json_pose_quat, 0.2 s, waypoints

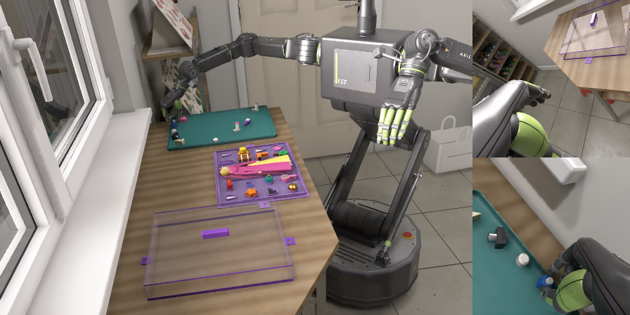R 402 -667 35, 0 0 -100, 90 -44 0, 4, tips 15 33 124, 16 61 125, 7 44 71, -10 40 63, -21 39 57. L 454 287 242, 0 0 -100, -100 0 0, 96, tips 15 12 123, 21 -106 124, 4 -106 125, -13 -107 122, -28 -104 102. Base. Camera 1428 668 762, -62 -61 -49, -65 75 -11
{"right": {"position": [0.402, -0.667, 0.035], "rotation": [0.001, -0.849, -0.529, 0.000], "gripper": 0.004, "thumb": [0.015, 0.033, 0.124], "index": [0.016, 0.061, 0.125], "middle": [0.007, 0.044, 0.071], "ring": [-0.010, 0.040, 0.063], "little": [-0.021, 0.039, 0.057]}, "left": {"position": [0.454, 0.287, 0.242], "rotation": [0.000, 0.707, -0.707, -0.001], "gripper": 0.096, "thumb": [0.015, 0.012, 0.123], "index": [0.021, -0.106, 0.124], "middle": [0.004, -0.106, 0.125], "ring": [-0.013, -0.107, 0.122], "little": [-0.028, -0.104, 0.102]}, "base": [0.000, 0.000, 0.000]}

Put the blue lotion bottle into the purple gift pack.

{"right": {"position": [0.403, -0.665, 0.062], "gripper": 0.000, "thumb": [0.016, 0.043, 0.121], "index": [0.018, 0.051, 0.122], "middle": [0.007, 0.044, 0.069], "ring": [-0.010, 0.040, 0.060], "little": [-0.020, 0.039, 0.055]}}
